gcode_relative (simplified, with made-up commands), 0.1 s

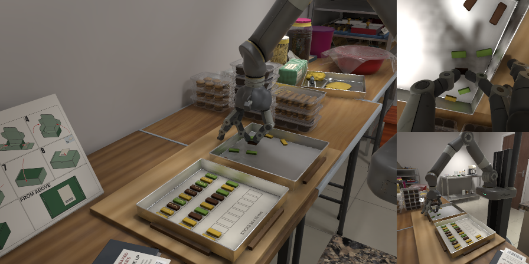R 588 -29 62, -1 0 -100, 93 36 -1, 8, tips 0 -17 175, 30 96 175, 0 14 177, -30 102 174. Camera -60 897 608, 63 -65 -43, -72 -69 -1

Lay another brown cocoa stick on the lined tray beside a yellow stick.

G91 G1 X-4.2 Y9.0 Z7.3 A0.0 B0.0 C-0.5 S0.0
